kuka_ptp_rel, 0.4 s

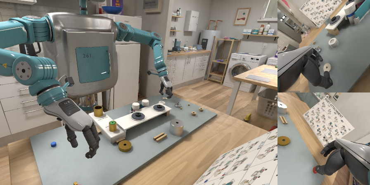R joints 82 57 -87 89 70 -46 23, 581 -310 139, 2 1 -100, 96 27 2, 43, tips 15 18 124, 24 76 126, 7 76 125. L joints 50 81 -81 119 33 -34 51, 397 343 29, 0 0 -100, -97 26 0, 26, tips 16 -19 106, 16 -75 108, 6 -44 74. Torso joints 371. Base. Camera 898 -439 436, -63 67 -39, 71 70 5

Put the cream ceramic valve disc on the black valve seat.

R: PTP_REL {A1 -1.41, A2 -2.09, A3 1.32, A4 -11.05, A5 7.26, A6 2.11, A7 -11.38}
